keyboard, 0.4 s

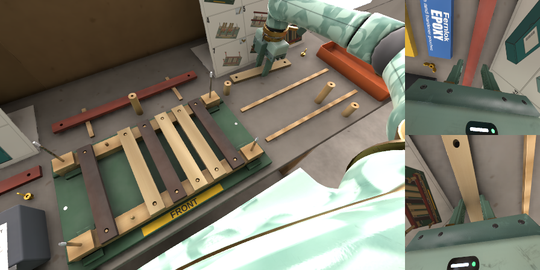R 209 453 545, -1 100 0, 40 0 -92, 33. L -608 404 58, 0 100 -1, -49 1 87, 42. Base. Head -30 59. Camera 1287, 0 86 52, 100 0 0

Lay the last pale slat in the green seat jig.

R> a5 r45 s4 x33
